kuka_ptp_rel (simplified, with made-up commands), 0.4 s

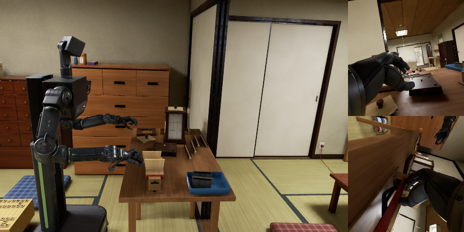R joints 0 52 -16 103 99 -30 -126, 511 -267 856, 87 5 -50, -6 100 0, 30, tips 13 18 105, 20 61 106, 5 59 105, -8 34 55, -18 33 50. L joints -28 6 -2 134 30 -21 7, 419 139 930, 67 -50 -55, -72 -25 -65, 31, tips 12 -17 105, 20 -61 105, 5 -61 105, -8 -34 55, -18 -33 50. Torso joints 731. Base. Camera 635 -1566 1492, 3 96 -27, 100 -3 4

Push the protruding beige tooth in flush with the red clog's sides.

R: PTP_REL {A1 1.23, A2 -0.61, A3 -0.39, A4 -0.97, A5 -0.26, A6 -0.58, A7 0.02}
R: GRIP(38.1)
R: SET_middle({middle_x -0.2, middle_y 0.1, middle_z -0.6})
L: PTP_REL {A1 -0.12, A2 0.02, A3 0.00, A4 0.11, A5 0.01, A6 0.06, A7 -0.01}
L: GRIP(31.5)
